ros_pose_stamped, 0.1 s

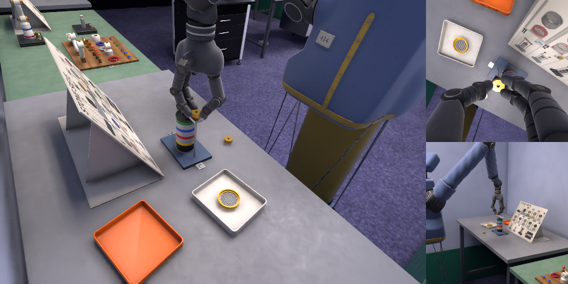R 679 -13 1001, -1 0 -100, 49 -87 -1, 14, tips 0 -19 176, 15 17 178, -15 18 178. Base. Camera 968 431 1347, -47 -60 -65, -82 56 8
pose: {position: {x: 0.6792, y: -0.0125, z: 1.0013}, orientation: {x: -0.968, y: -0.251, z: 0.002, w: 0.003}}
gripper: {position: 0.0139}
thumb: {thumb_x: 0.0000, thumb_y: -0.0193, thumb_z: 0.1762}
index: {index_x: 0.0152, index_y: 0.0167, index_z: 0.1776}
middle: {middle_x: -0.0152, middle_y: 0.0175, middle_z: 0.1781}
base: {forward: 0.0000, left: 0.0000, turn_left: 0.000}

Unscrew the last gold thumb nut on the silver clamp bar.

pose: {position: {x: 0.6788, y: -0.0129, z: 1.0030}, orientation: {x: -0.892, y: -0.452, z: 0.003, w: 0.003}}
gripper: {position: 0.0004}
thumb: {thumb_x: 0.0000, thumb_y: -0.0022, thumb_z: 0.1686}
index: {index_x: 0.0152, index_y: 0.0050, index_z: 0.1733}
middle: {middle_x: -0.0152, middle_y: 0.0049, middle_z: 0.1736}
